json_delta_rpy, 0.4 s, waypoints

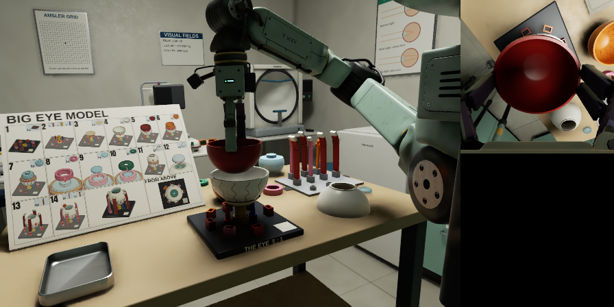R 494 260 188, 0 0 -100, 94 -34 0, 110. Base. Camera -59 412 282, 95 -25 -20, -26 -96 -4

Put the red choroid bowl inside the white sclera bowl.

{"arm": {"position": {"x": 3.4, "y": -9.4, "z": -6.0}, "rotation": {"roll": -0.2, "pitch": -0.2, "yaw": -0.1}, "grip": 0.83}}
